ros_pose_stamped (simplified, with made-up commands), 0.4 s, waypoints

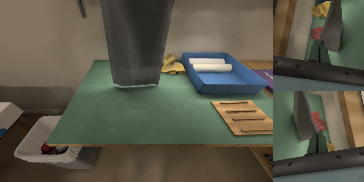R 660 -126 422, 46 53 -71, 84 0 54, 3. L 663 114 412, 46 -53 -72, -84 0 -54, 3. Base. Head 0 45. Camera 225 0 414, 71 0 -71, 0 -100 0
right_pose: {position: {x: 0.6604, y: -0.1265, z: 0.4218}, orientation: {x: 0.598, y: 0.706, z: 0.381, w: 0.006}}
right_gripper: {position: 0.0025}
left_pose: {position: {x: 0.6634, y: 0.1138, z: 0.4124}, orientation: {x: -0.597, y: 0.708, z: -0.377, w: 0.007}}
left_gripper: {position: 0.0030}
base: {forward: 0.0000, left: 0.0000, turn_left: 0.000}
head: {pan: 0.000, tilt: 0.785}

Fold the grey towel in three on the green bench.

right_pose: {position: {x: 0.6606, y: -0.1266, z: 0.4219}, orientation: {x: 0.597, y: 0.705, z: 0.381, w: 0.006}}
right_gripper: {position: 0.0000}
left_pose: {position: {x: 0.6634, y: 0.1137, z: 0.4125}, orientation: {x: -0.597, y: 0.708, z: -0.378, w: 0.008}}
left_gripper: {position: 0.0039}
base: {forward: 0.0001, left: 0.0000, turn_left: 0.000}
head: {pan: 0.000, tilt: 0.782}
